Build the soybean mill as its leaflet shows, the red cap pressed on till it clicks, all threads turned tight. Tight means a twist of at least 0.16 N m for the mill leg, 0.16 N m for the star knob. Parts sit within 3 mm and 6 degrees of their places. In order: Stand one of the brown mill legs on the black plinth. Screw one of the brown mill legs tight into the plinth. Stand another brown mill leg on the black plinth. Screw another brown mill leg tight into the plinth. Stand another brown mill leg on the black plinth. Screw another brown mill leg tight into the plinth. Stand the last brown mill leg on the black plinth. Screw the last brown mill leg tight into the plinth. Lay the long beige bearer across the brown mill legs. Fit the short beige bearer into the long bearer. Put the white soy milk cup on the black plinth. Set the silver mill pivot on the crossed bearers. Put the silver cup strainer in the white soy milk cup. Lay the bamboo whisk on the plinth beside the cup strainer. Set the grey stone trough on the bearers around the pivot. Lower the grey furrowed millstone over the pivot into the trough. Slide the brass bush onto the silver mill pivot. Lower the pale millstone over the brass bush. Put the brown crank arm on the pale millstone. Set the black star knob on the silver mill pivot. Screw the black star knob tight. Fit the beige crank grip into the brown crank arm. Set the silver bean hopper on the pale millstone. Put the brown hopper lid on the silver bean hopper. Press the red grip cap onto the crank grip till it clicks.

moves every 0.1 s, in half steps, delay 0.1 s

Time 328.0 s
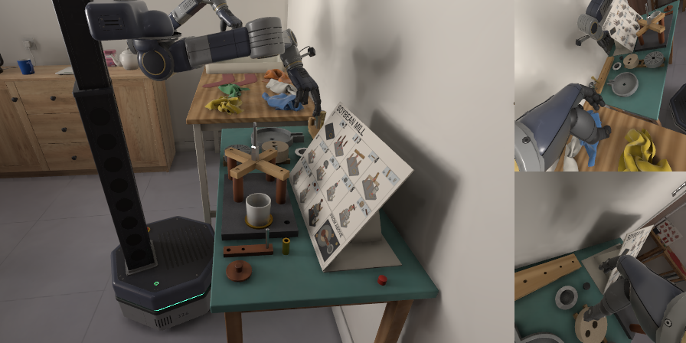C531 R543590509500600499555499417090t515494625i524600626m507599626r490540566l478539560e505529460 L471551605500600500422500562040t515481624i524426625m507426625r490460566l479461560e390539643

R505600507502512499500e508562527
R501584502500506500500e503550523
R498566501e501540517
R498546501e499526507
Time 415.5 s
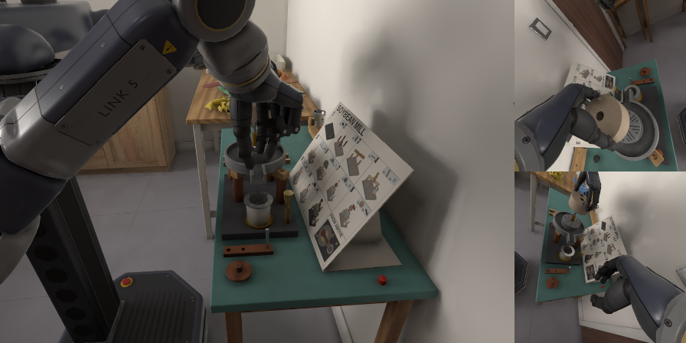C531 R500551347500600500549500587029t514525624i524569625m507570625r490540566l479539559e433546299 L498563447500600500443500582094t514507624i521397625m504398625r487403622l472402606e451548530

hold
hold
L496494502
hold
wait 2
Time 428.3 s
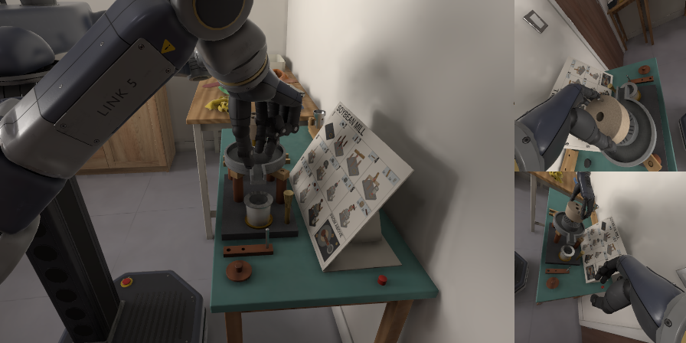C531 R500551347500600500549500587029t514525624i524569625m507570625r490540566l479539559e433546299 L497576447500600496442504581095t513508624i521397625m504399626r487404622l472402606e446558531

hold
hold
L498494501t503456501r501504500
L498490501
L498488501
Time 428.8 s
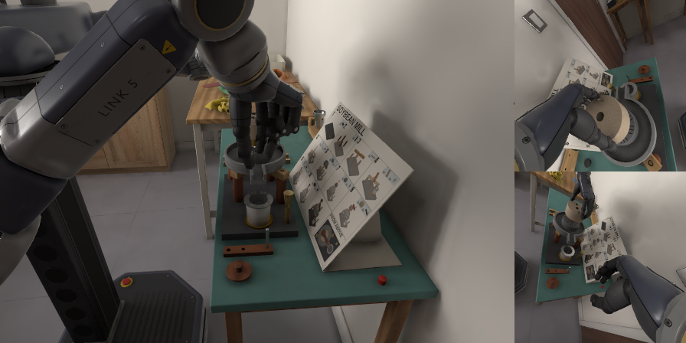C531 R500551347500600500549500587029t514525624i524569625m507570625r490540566l479539559e433546299 L497576447499600496442503581095t514508624i521397625m504400626r487404623l472402606e447558531

L496486500
hold
L498490501
hold
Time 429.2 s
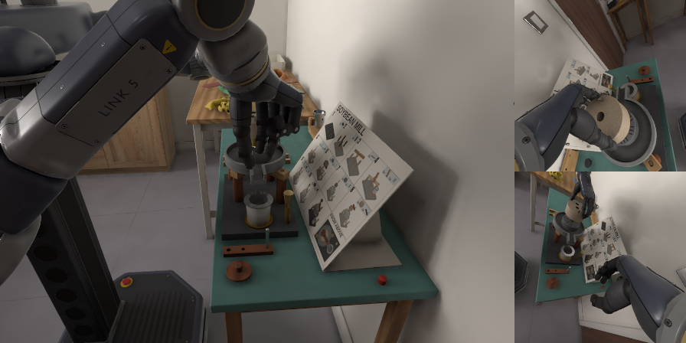C531 R500551347500600500549500587029t514525624i524569625m507570625r490540566l479539559e433546299 L497575447500600496442503581095t515508624i521397625m504400626r488404623l472402606e447558531

L498492501
hold
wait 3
L499494503
L499496503
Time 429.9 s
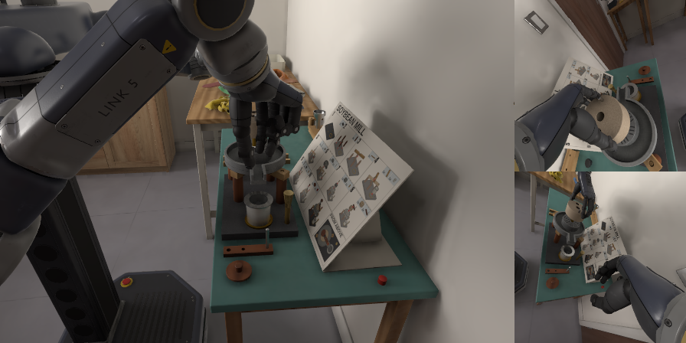C531 R500551347500600500549500587029t514525624i524569625m507570625r490540566l479539559e433546299 L498575447500600496442503581095t515508624i521397625m504400626r488404623l472402606e447558531

L499498503
L496500502e500496500
L496502502e497498503
L496500500
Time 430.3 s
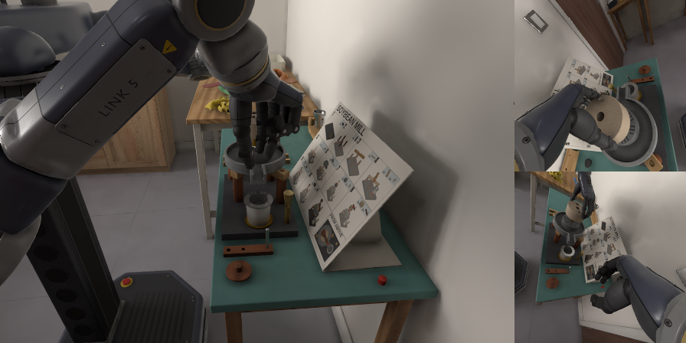C531 R500551347500600500549500587029t514525624i524569625m507570625r490540566l479539559e433546299 L498576448500600496442503581095t515508624i521397625m504400626r488404623l472402606e446558531

L496500500
L498500501
L498500501
hold
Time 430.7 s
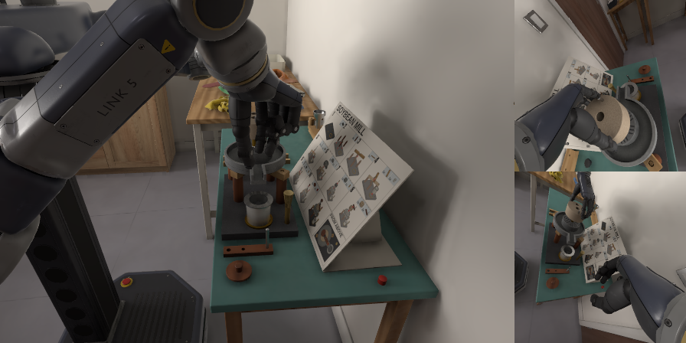C531 R500551347500600500549500587029t514525624i524569625m507570625r490540566l479539559e433546299 L498576448500600496442504581095t515508624i521397625m504400626r488404623l472402606e446558532

hold
L498496501
L498492501
L498488501
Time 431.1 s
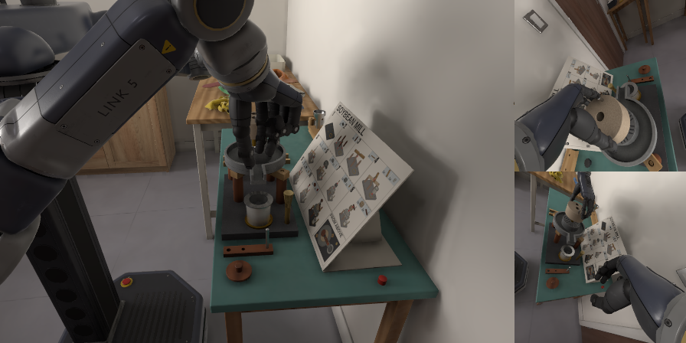C531 R500551347500600500549500587029t514525624i524569625m507570625r490540566l479539559e433546299 L498576448500600496442503581095t515508624i521397625m504400626r487404622l472402606e446558532

hold
L498488501
L496488500
hold
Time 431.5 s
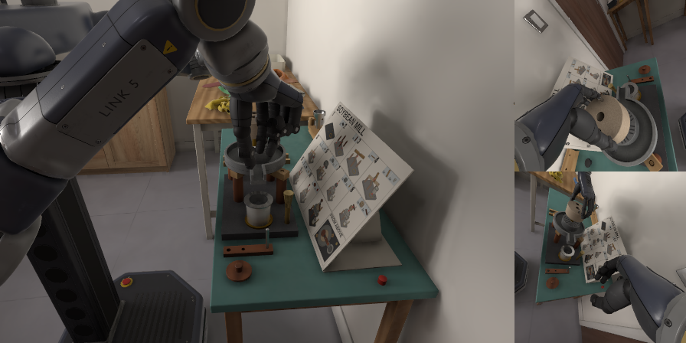C531 R500551347500600500549500587029t514525624i524569625m507570625r490540566l479539559e433546299 L498575448500600496442503581095t515508624i521398625m504400626r487404623l472402606e447557531

hold
hold
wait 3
L496496502
L496498502
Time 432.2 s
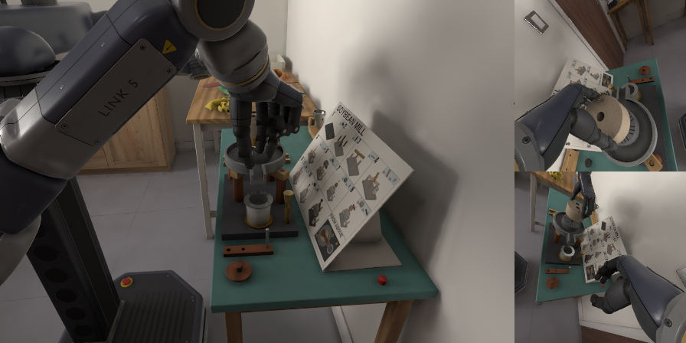C531 R500551347500600500549500587029t514525624i524569625m507570625r490540566l479539559e433546299 L498575447500600496442503581095t515508624i521398625m504400626r488404623l472402606e447557531

L496500500
L496500500
L498500501
L498498501
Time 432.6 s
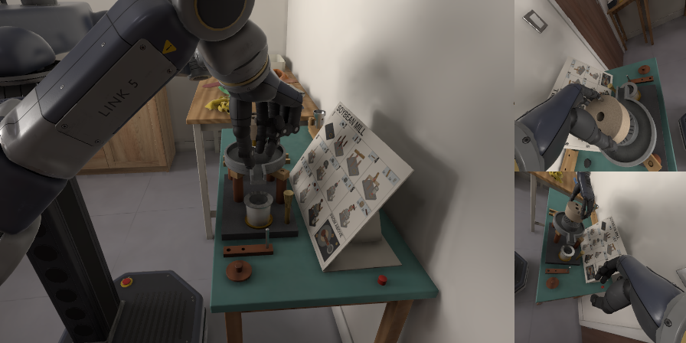C531 R500551347500600500549500587029t514525624i524569625m507570625r490540566l479539559e433546299 L497576447500600496442503581095t515508624i521398625m504400626r488404623l472402606e446558532

hold
L496494502
hold
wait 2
L498502501500498500500
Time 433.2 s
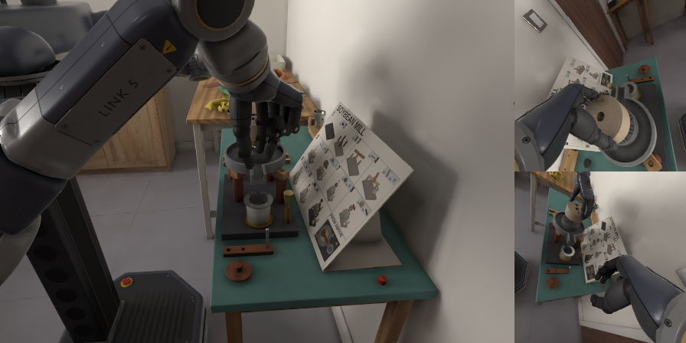C531 R500551347500600500549500587029t514525624i524569625m507570625r490540566l479539559e433546299 L497577448500600496442503581095t515508624i521398625m504400626r487404623l472402606e446559532

L497512499
L496522500
L496528502
L497522503e492514501
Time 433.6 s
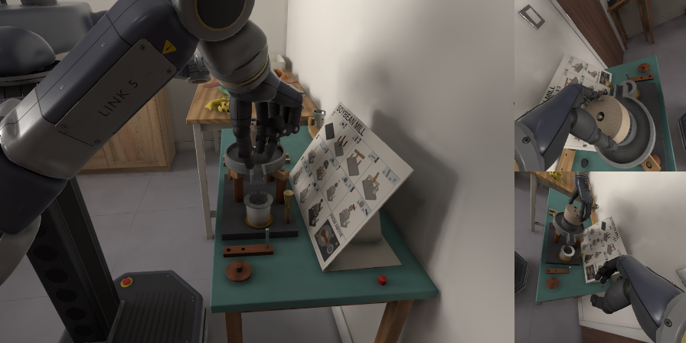C531 R500551347500600500549500587029t514525624i524569625m507570625r490540566l479539559e433546299 L497581447499600496441503581095t515508624i521398625m504400626r488404623l472402606e445561531

L496514502e495506502
L496506502e496502502
L496500502t500456501i499522504e498502501
hold
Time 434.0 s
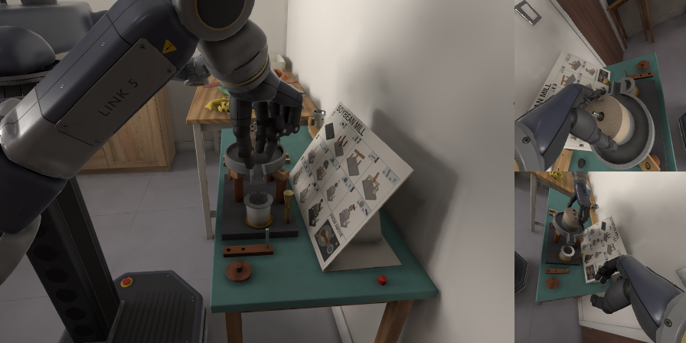C531 R500551347500600500549500587029t514525624i524569625m507570625r490540566l479539559e433546299 L497586448500600496441503581095t515508624i521397625m504400626r487404623l472402606e443564532

L496494502
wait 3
L496500502t500467503i499517504m500511500
Lt500489502i499505501m500504500r500501500
L496498502t500501500i500499500m500499500r500499500l500499500
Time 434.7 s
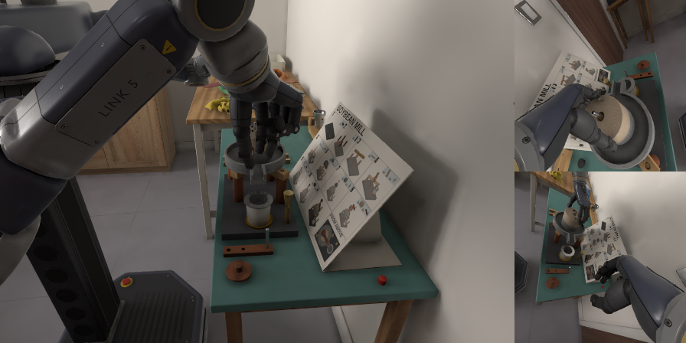C531 R500551347500600500549500587029t514525624i524569625m507570625r490540566l479539559e433546299 L497586448500600495441503581095t515508624i521397625m504399626r488404622l472402606e443564532

Lt500502499i500498499m500498500r500498500l500498499
Lt500502499i500496498m500497500r500496500l500497499
Lt500502500i500495498m500496500r500495500l500496498
L499498503t501507497i500488494m500492498r500488497l500490494
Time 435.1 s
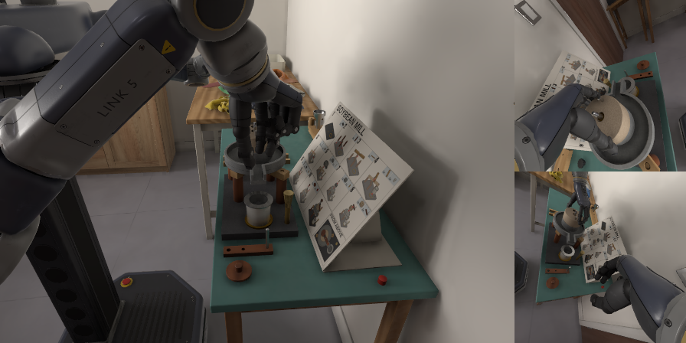C531 R500551347500600500549500587029t514525624i524569625m507570625r490540566l479539559e433546299 L497586448500600496441503581096t514513623i521396625m504397626r487402623l472401605e443564532

Lt501506497i500486493r500489497l500492495
L498498501t500504498i500490495m500495498
Li500499499l500497498
Lt500499500i500503500l500498499
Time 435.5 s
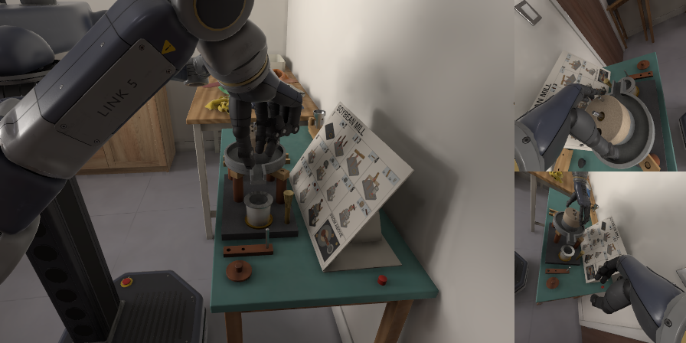C531 R500551347500600500549500587029t514525624i524569625m507570625r490540566l479539559e433546299 L497586448500600496441503581096t515517620i521388621m504390624r487391620l472393600e443564532

Ll500498498
Rt501499500i500501500
Rt500496501i499506501m499496498 Ll500500499
Rt500485502i497518502m498483487 Ll500500501
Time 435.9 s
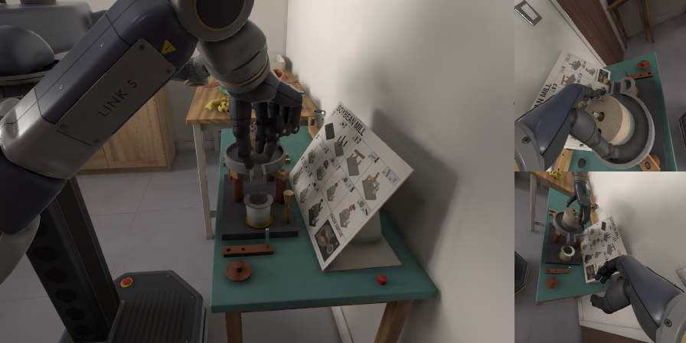C531 R500551347500600500549500587030t515525624i524569625m507570625r490540566l479539559e433546299 L497586448500600496441503581096t515517620i521394624m504389623r487389620l472391599e443564532

Rt500473501i495527501m499474467
Rt501469498i494528498m500480461
Rt501476497i494520496m501491468
Rm501499480
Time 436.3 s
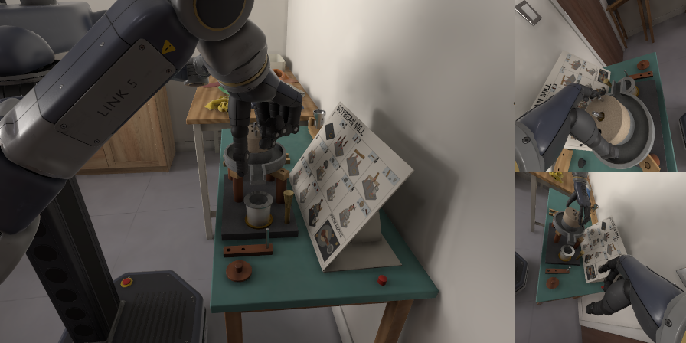C531 R500551347500600500549500587055t515501626i519596627m505545595r490540566l479539559e433546299 L497586448500600496441503581096t515517620i521394624m504389623r487389620l472391599e443564532

Rt500495499
Rm500500495
R497502503500498500500t500504501i500496501 L498496501
R496516511500492500500t500505501m500500499 L498478501
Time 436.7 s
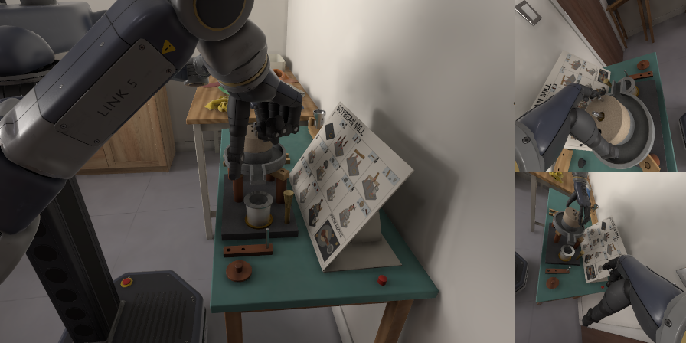C531 R500551347500600500549500587072t515488623i515606624m506544575r490540566l479539559e433546299 L497586448500600496441503581096t515517620i521394624m504389623r487389620l472392599e443564532

R496534521500484500500i500496501 L496454502
R498556536500476500500t500505501i500494501 L496430506e516458502
R499574546500468500500t499502500i499498500 L495416519e511446506
R497586554498460501500 L493426558502496499500e484460522
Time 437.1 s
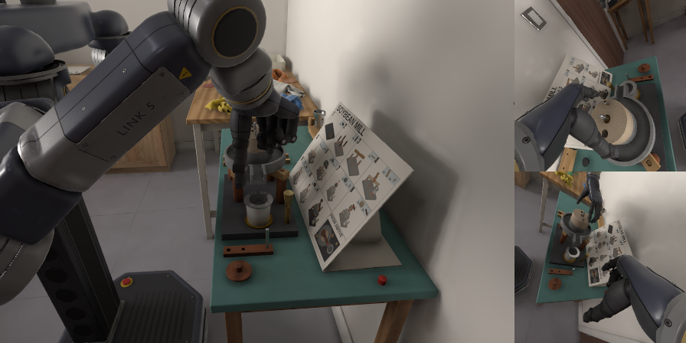C531 R500559352500600500539500592064t515493624i516600625m506544574r490540566l479539559e435552301 L497576448500600496441503581096t515517620i521394624m504389623r487389620l472392600e446559532

R497594558500456500500i500501500 L488444597502490499500e451482539
R496598561499456498500 L483460616500488500500e435496542
R496598561499456498500 L481470622501490502500e430502539
R498600560500458500500 L483478621503490501500e435504531
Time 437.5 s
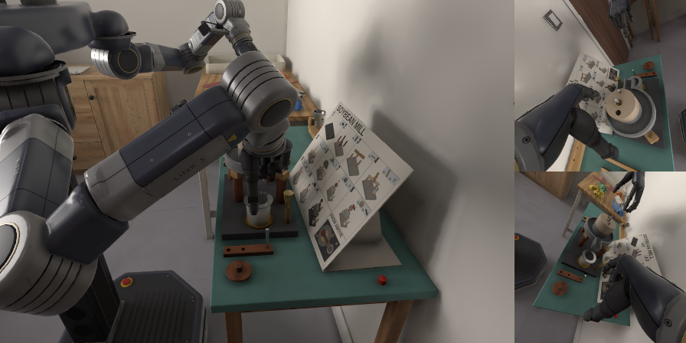C531 R499580364500600500507500600062t515495624i515599625m506544574r490540566l479539559e441563306 L495563466501600496437503577096t515517620i521394624m504389623r487389620l472392600e437553539

R498600555500460500500 L485480620503488501500e441504524
R498590545500464500500 L485480620503488501500e442500521
R498576536502472499500 L483478621503490501500e447492519
R498562525501482497500 L483478621503490501500e452492515
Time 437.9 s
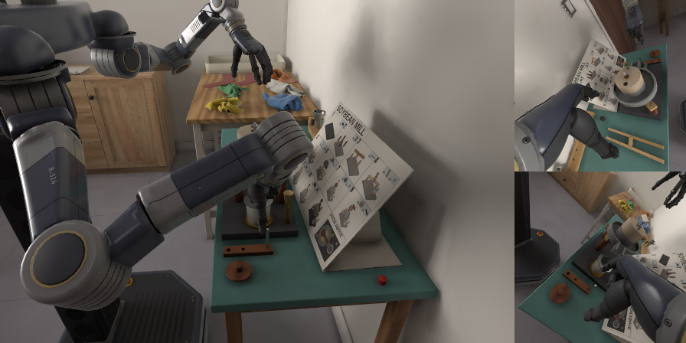C531 R499602376499600500477500597062t515495624i515599625m506544574r490540566l479539559e447572314 L492558493501600497430502572096t515517620i521394624m504389623r487389620l472392600e422554545

R497548514499488498500 L483478621503488501500i501495497e461490511
R497534508500494500500 L483480621503488501500e465484509
R499522503 L485480616503490501500e473478508
R497512499 L486482598503490501500
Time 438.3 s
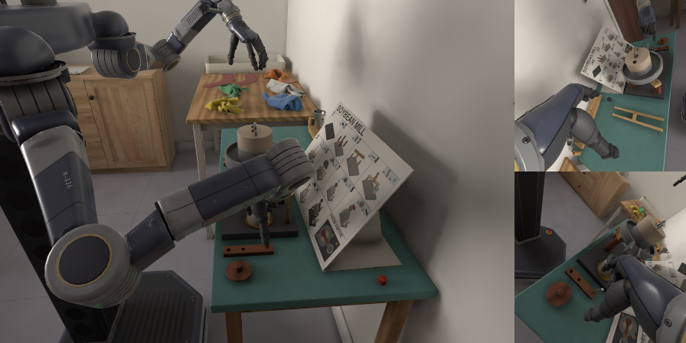C531 R499613380500600500467500594062t515495624i515599625m506544574r490540566l479539559e448577317 L488554520500600498424501566096t515517620i521393624m504389623r487389620l472392600e412552548

R497506499 L489486575503492501500
L492490552
L494494531502498499500
L497496512502498499500
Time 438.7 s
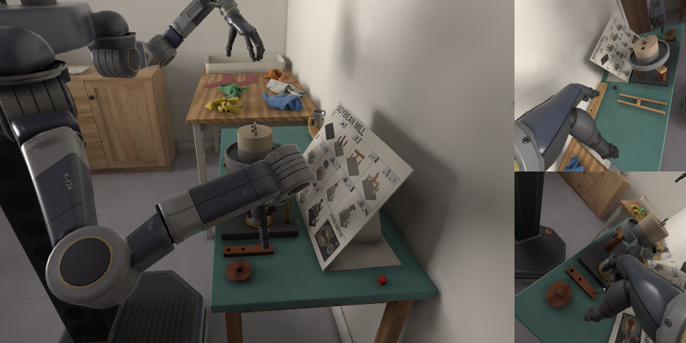C531 R499615380500600500467500594062t515495624i515599625m506544574r490540566l479539559e448578317 L486551538500600499421500561096t515517620i521393624m504389623r487389620l472392600e410548549

hold
L499498498
hold
hold
hold
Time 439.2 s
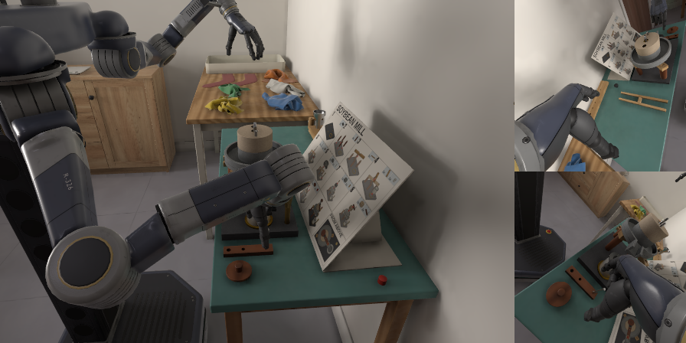C531 R499615380500600500467500594062t515495624i515599625m506544574r490540566l479539559e448578317 L486551540500600500421500561096t515517620i521393624m504389623r487389620l472392600e409548549

R498500496
L498498496
hold
Li500496498
hold
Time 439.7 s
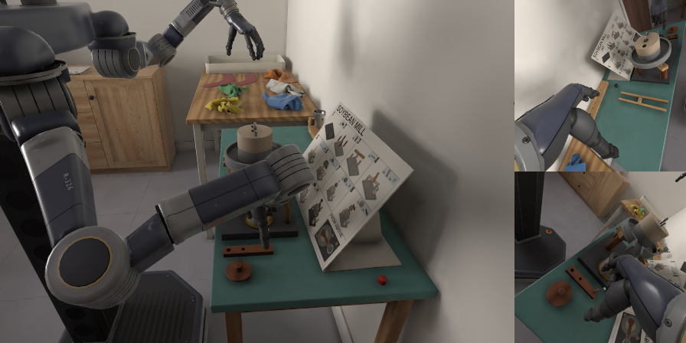C531 R499615380500600500467500594062t515495624i515599625m506544574r490540566l479539559e448578317 L486551540500600500421500561096t515517620i521393623m504389623r487389620l472392600e409548549

hold
R499508498
R499518498
R497528499
R497536499
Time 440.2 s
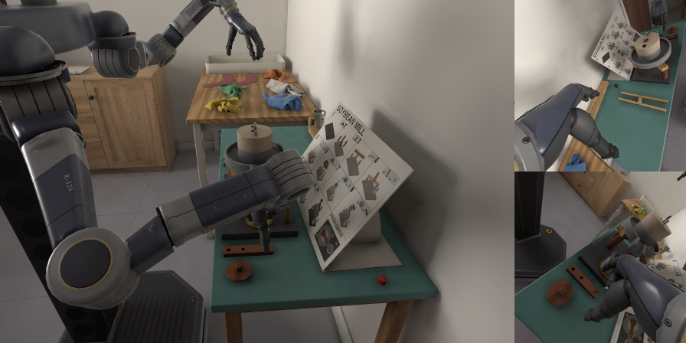C531 R499618380500600500467500594062t515495624i515599625m506544574r490540566l479539559e447579318 L486551540500600500421500561096t515517620i521393624m504389623r487389620l472392600e409548549

R497544499
R499550498e494514507
R499550498e496512506
R499548498
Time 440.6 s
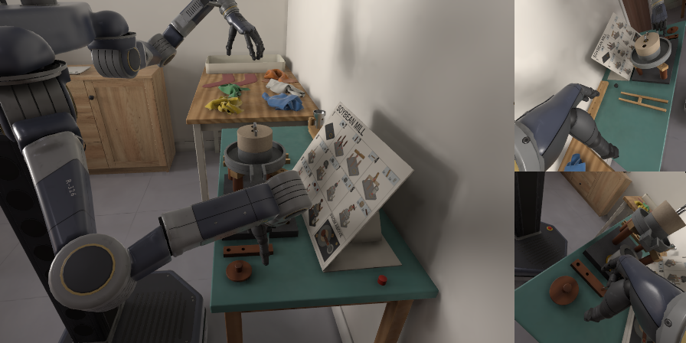C531 R499628380500600500467500594062t515495624i515599625m506544574r490540566l479539559e445582319 L486551540500600500421500561096t515517620i521393624m504389623r487389620l472392600e409548549

R497542499
R498552496
R498554495
R499556492r500502503
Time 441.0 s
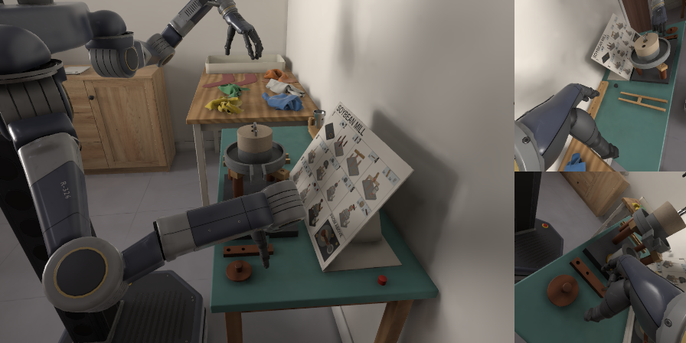C531 R499630381504600505467496594062t515495624i515599625m506544574r490539563l479539559e444585320 L485550540501600500421501561096t515517620i521393624m504389623r487389620l472392600e410548549

R499556487r499502504
R499556483
R504504498501500502500t501501500 L507502497
Rr500501503
